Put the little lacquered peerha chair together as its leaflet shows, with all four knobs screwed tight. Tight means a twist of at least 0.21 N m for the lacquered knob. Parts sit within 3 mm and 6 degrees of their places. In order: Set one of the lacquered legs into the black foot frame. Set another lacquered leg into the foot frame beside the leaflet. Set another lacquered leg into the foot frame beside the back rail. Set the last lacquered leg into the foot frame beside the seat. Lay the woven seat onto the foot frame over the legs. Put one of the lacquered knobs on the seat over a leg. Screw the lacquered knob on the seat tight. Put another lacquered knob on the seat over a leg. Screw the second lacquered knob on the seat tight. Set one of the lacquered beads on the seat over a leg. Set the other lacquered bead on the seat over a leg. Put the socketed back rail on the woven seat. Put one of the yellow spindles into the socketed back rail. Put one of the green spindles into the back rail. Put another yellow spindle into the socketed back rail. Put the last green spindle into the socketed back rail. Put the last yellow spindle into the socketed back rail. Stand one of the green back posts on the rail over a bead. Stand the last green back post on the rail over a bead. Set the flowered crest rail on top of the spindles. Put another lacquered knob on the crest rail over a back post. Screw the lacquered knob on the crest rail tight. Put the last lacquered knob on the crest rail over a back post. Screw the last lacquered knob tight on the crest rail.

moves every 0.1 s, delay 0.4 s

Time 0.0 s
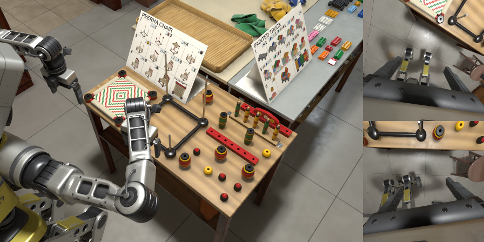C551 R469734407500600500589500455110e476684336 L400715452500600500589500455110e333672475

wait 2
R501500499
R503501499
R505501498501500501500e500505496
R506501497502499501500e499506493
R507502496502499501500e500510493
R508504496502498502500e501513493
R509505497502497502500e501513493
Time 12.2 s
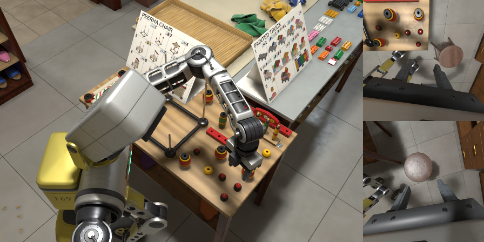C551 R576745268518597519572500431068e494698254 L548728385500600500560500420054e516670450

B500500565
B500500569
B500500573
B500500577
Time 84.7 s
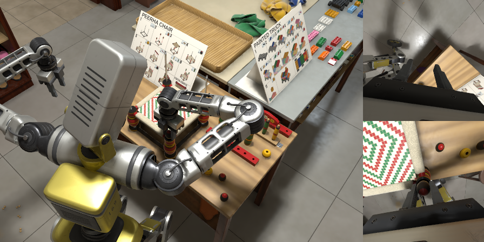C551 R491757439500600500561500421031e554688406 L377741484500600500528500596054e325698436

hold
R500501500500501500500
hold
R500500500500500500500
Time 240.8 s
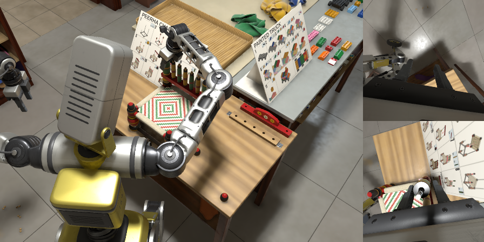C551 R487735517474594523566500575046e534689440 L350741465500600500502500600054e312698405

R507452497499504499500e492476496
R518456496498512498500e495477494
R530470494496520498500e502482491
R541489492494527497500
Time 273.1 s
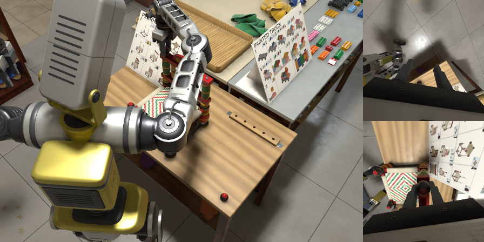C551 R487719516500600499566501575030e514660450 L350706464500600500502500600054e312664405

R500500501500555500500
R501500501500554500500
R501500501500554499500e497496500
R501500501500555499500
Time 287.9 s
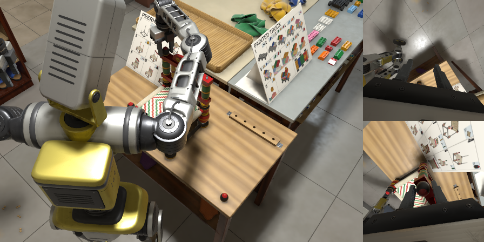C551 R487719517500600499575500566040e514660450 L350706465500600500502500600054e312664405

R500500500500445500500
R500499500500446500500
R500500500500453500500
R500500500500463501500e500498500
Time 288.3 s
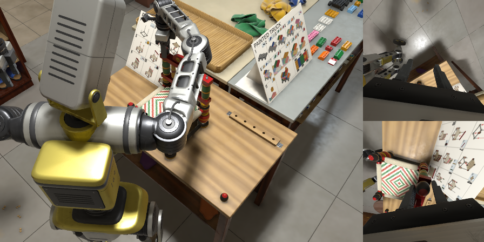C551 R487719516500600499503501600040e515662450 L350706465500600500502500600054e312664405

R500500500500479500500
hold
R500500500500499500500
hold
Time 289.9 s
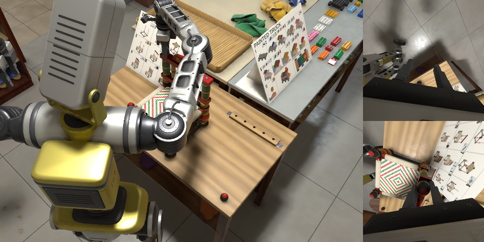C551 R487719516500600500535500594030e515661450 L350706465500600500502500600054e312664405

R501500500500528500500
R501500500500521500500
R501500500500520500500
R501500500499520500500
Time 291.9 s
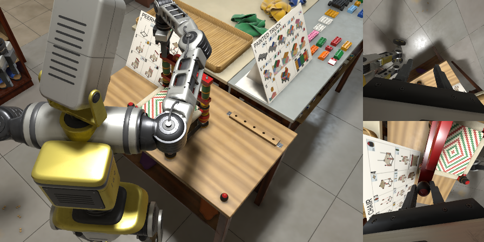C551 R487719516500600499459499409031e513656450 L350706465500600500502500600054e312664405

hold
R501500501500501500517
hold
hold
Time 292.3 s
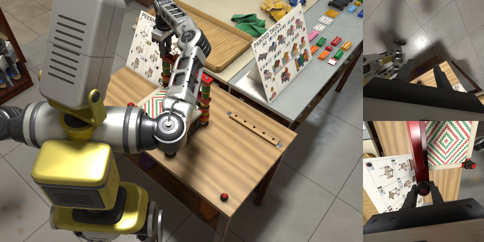C551 R487719516500600499443499418031e512656450 L350706465500600500502500600054e312664405

hold
R500494498500499499500
R501483496500496499500
R504471491499488499500
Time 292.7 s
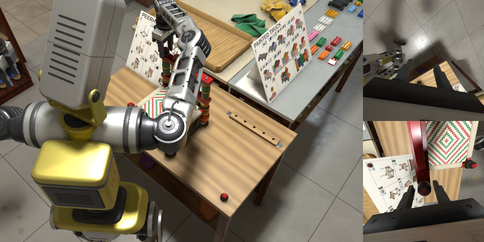C551 R487719517500600499442499419048e512656450 L350706465500600500502500600054e312664405

R509464484498477497500
R512463478498470495500
R513465476498467495500e519474483
R513474475499466496500e522478482
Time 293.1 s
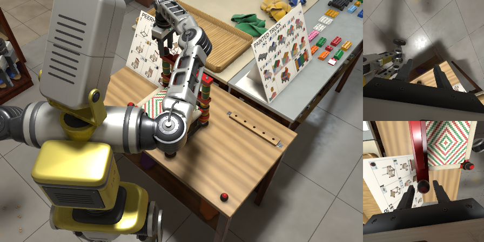C551 R488713515501600499448500414048e514652449 L350706465500600500502500600054e312664405

R513484474499466496500e525485481
R513496474500466496500e528492482
R512506473500466497500e529497482
R511515472500466497500
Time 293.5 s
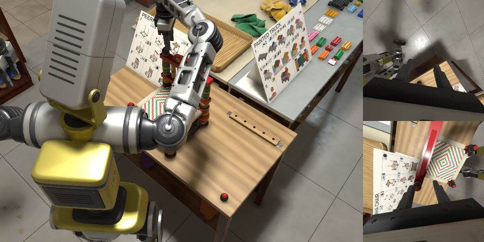C551 R493699505508600500493500400048e523642442 L350706465500600500502500600054e312664405

R510523472500466498500
R510527472500466499500
R511529471500466499500
R511529471501466499500e527513478
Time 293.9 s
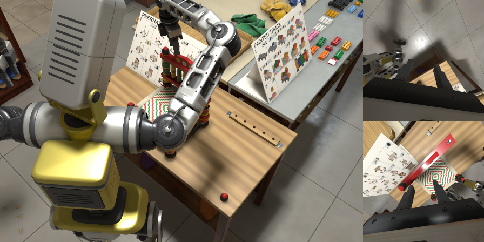C551 R498700493512599505542500409048e535641434 L350706465500600500502500600054e312664405

R510529472501467499500e525512477
R510529472501467499500
R511529472501466499500
R512529472501466500500
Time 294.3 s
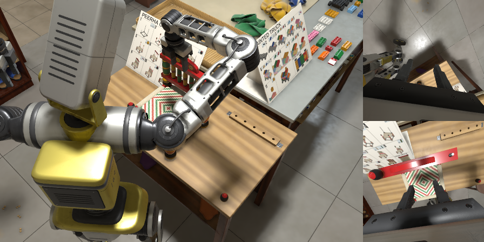C551 R503712481510599512581499442048e548646425 L350706465500600500502500600054e312664405

R512529472501466500500
R513529472502466500500
R514529473503466500500
R515529474504466501500
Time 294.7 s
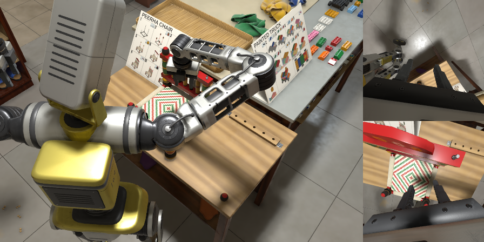C551 R507724470503598518599499487048e559654414 L350706465500600500502500600054e312664405

R515529474504466502500
R515528473504466503500
R516528472505466503500
R516528469505466505500
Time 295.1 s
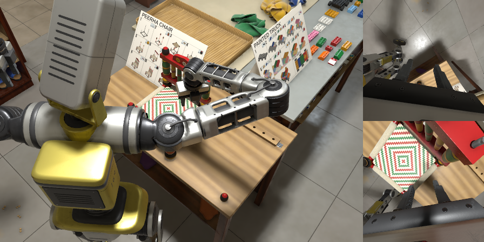C551 R513737458493598521593499537048e567665397 L350706465501600500502500600054e312664405

R517528467505466506500e500511458
R518527466505467507500e497505465
R518526464504468508500
R517525462503468509500
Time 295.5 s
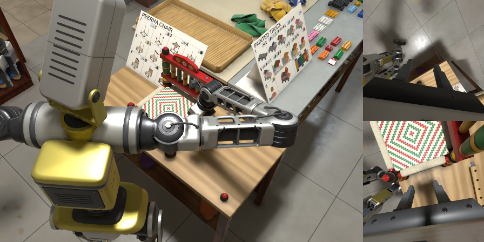C551 R519749446477595520564500577048e569673377 L350706465501600500502500600054e312664405

R517525459502467510500e500497495
R518524457501467510500e502494504
R519522457500466510500e503496513
R519519456499466509500e503499516
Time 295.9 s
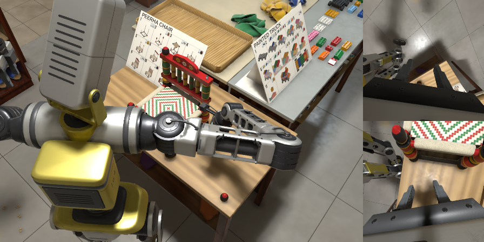C551 R527760430458590510523500597048e568675365 L350706465500600500502500600054e312664405

R520517456498466507500
R520515456497466506500
R521513457497466505500
R518512462497471503500
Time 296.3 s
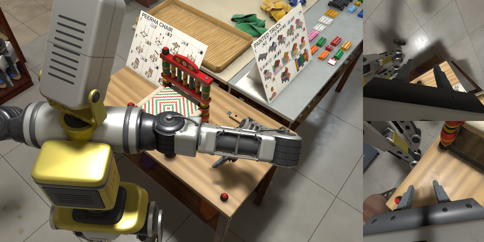C551 R535769412446583486475500597048e568673369 L350706465500600500502500600054e312664405

R512512473498480502500
R506511484499488501500
R502506493
hold
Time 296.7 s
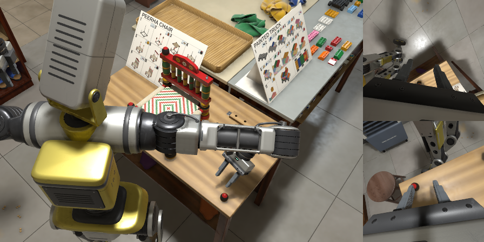C551 R543775394453578458434500575048e569674374 L350706465500600500502500600054e312664405

hold
R500500501500500500500
hold
hold
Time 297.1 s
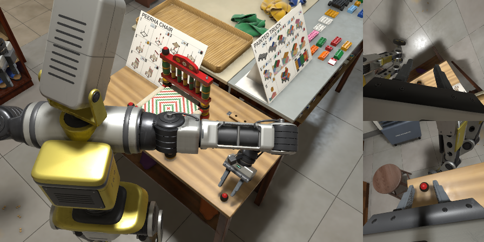C551 R545778390457577453426500567048e569675377 L350706465500600500502500600054e312664405

hold
R500509498
R499518496500499500500
R497523494e498513516
R496524494e498514513
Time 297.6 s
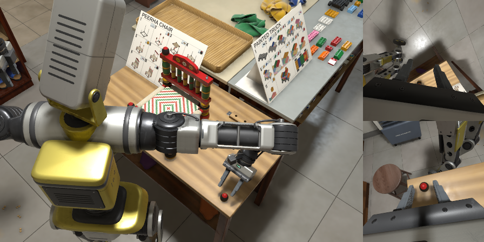C551 R545778390457577453426500567048e569675377 L350706465500600500502500600054e312664405

R496519495e498512509
R498512498
R499506499
hold
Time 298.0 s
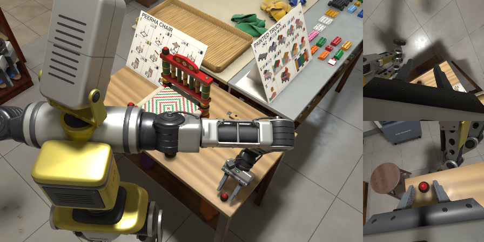C551 R544787388457577452425500567048e569680383 L350706465500600500502500600054e312664405

hold
hold
R500500500500500500474
hold
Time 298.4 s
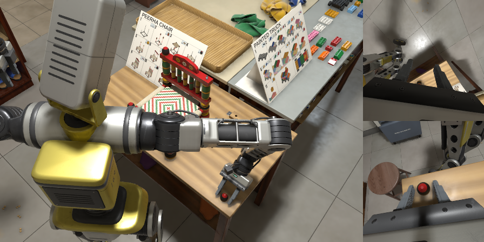C551 R543790387457577452425500567048e568682385 L350706465500600500502500600054e312664405

hold
hold
R500498500
R500488502500501500500
R499475505500502500500
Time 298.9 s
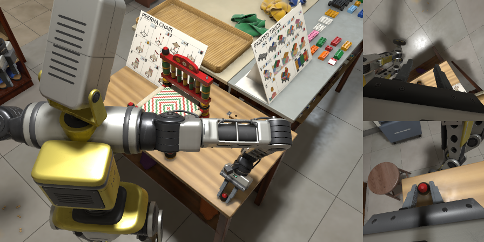C551 R543790387457577452425500567030e568682385 L350706465500600500502500600054e312664405

R498461509500503500500
R497451513500505500500
R496447516499506500500
R496446517499507501500
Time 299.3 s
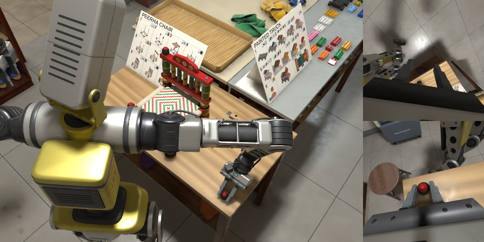C551 R543785388457577453426500568030e569679381 L350706465500600500502500600054e312664405

R495448522499507501500
R494451528500507501500
R492456535499507501500
R491461541499507501500
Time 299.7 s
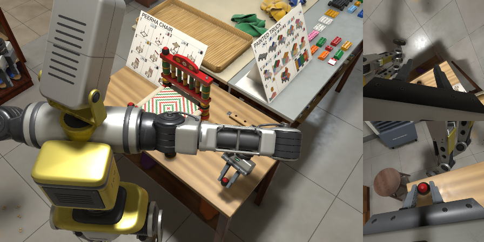C551 R542764394454577457432500573030e568670368 L350706465500600500502500600054e312664405

R491467547500507501500
R490471550500507501500
R490473551500507500500
R490474552500507500500
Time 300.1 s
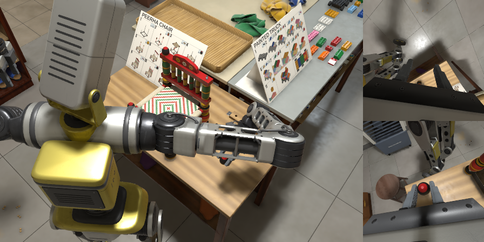C551 R539745408449577461440500580030e568669366 L350706465500600500502500600054e312664405

R490475551500507500500
R490475551500507500500
R491474551500506500500e496501540
R491474551500506501500e493499542
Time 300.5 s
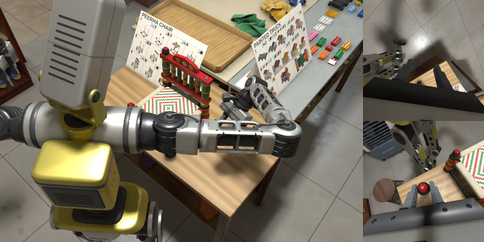C551 R535733430445577467448500586030e569672378 L350706465500600500502500600054e312664405

R491475551500507500500e491496541
R490475550500507500500
R491475549501506500500
R491477546501506500500
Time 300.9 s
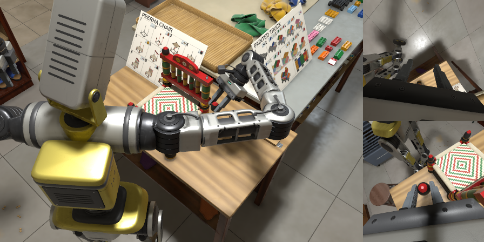C551 R531722452442577472457501590030e567673395 L350706465500600500502500600054e312664405

R493481537501505500500
R495487526500504500500
R498494513
R499498504
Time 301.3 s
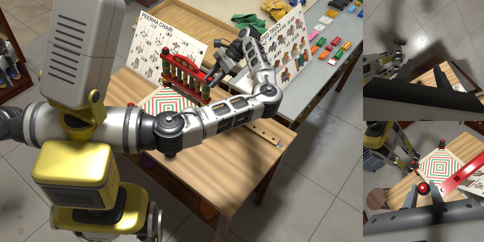C551 R527711472440577478465500594030e561672413 L350706465500600500502500600054e312664405

R500500500
R500500500
hold
hold
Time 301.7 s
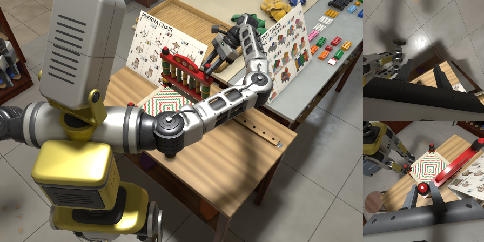C551 R526708479439577480469500595030e558671419 L350706465500600500502500600054e312664405

R500507500
R501513500
R501514500
R501511499501500500500
R500509499
R500507500
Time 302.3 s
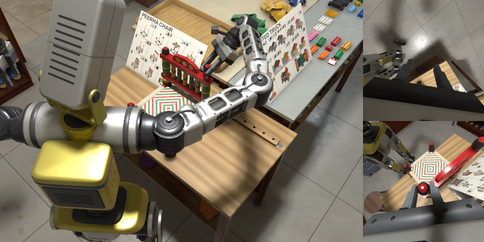C551 R526711479439577480469500595030e558672419 L350706465500600500502500600054e312664405

R500507500
R500507500
R500505500
hold
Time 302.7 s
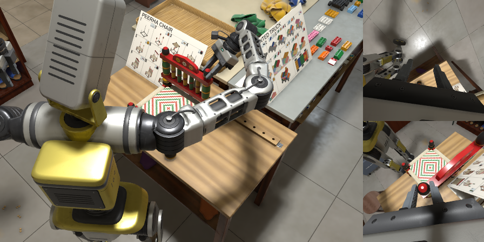C551 R526715479439577480469499595030e558673418 L350706465500600500502500600054e312664405

hold
R500501500500500500512
hold
hold
hold
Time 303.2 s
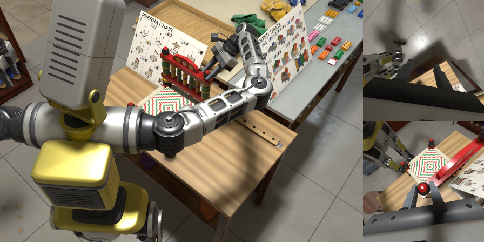C551 R526716479439577480469500595030e558674418 L350706465500600500502500600054e312664405

R500500500501500498500
R501501501503499492500e502492498
R501501501506496484500
R502502500510489476500
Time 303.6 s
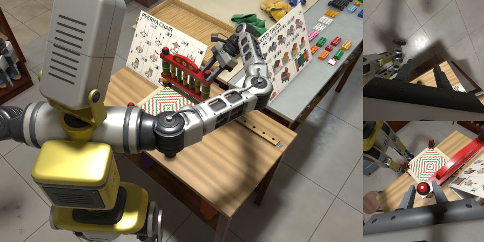C551 R526717479439577480469500595042e558674418 L350706465500600500502500600054e312664405

R503502500513482471500
R504502501516475471500
R503501502517470475500
R502501501514464484500
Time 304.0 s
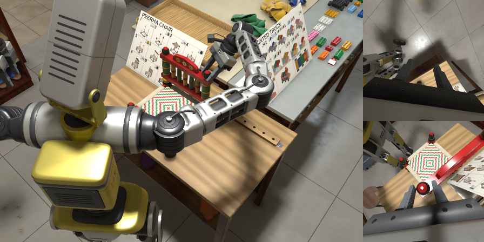C551 R526717479453587483464499593042e559670417 L350706465500600500502500600054e312664405

R501500501509461491500e502496496
R501500501504460497500
R500500500501462499500
R500500499500470500500
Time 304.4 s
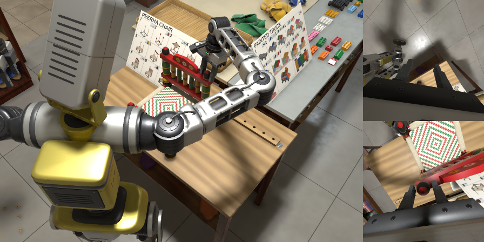C551 R528718480495600495431500572042e559668416 L350706465500600500502500600054e312664405

R500500499500480500500
R500500500500490500500
hold
hold
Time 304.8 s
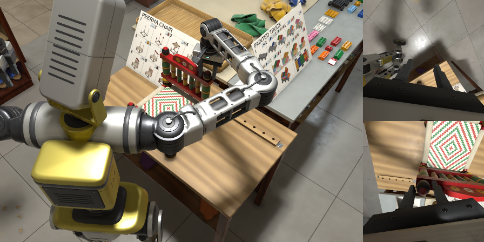C551 R528718480501600500403501524042e560667415 L350706465500600500502500600054e312664405

hold
R500500500500509500460
R500500500500520500460
R500500500500535500466e500496499
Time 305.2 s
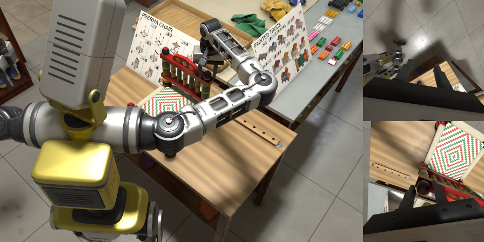C551 R528718480501600500401501511042e560667415 L350706465500600500502500600054e312664405

R500500500500547501500
R500500500500553501500
R500500500500554500500
R500500500500554500500
